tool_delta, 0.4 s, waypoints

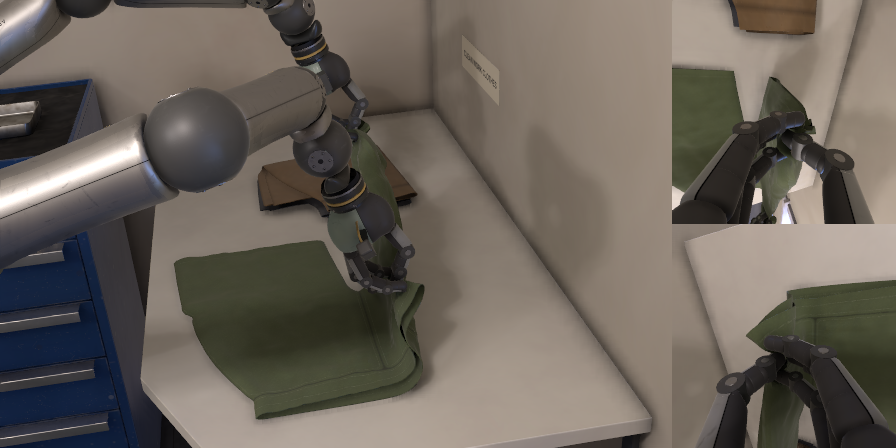R 27 661 1049, 34 94 7, -93 35 -15, 0, tips 0 -7 144, 23 -11 139, 0 10 146, -23 -7 143. L -23 573 1406, 33 94 5, 93 -33 14, 0, tips 0 5 141, 23 12 139, 0 -11 148, -23 4 143. Base. Camera 815, -4 47 88, 100 8 0

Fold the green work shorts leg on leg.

R502508499502500500500t500530479i500499499m500479491r500491495 L500485499498500500500t500478485i500501500m500525488r500510494 B500500500
